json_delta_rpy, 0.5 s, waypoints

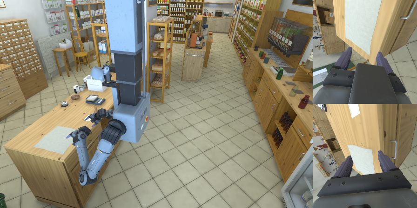R 505 -144 990, 74 -1 -67, -67 1 -74, 76. L 508 109 991, 74 -1 -67, -67 0 -74, 76. Base. Camera -432 966 2050, 21 -82 -54, -96 -27 2

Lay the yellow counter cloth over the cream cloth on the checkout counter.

{"right": {"position": {"x": -0.4, "y": -1.1, "z": 0.0}, "rotation": {"roll": -0.1, "pitch": 0.0, "yaw": 0.0}}, "left": {"position": {"x": -0.3, "y": -1.3, "z": -0.1}}, "base": {"forward": -20.8, "left": -102.1, "turn_left": -6.1}}
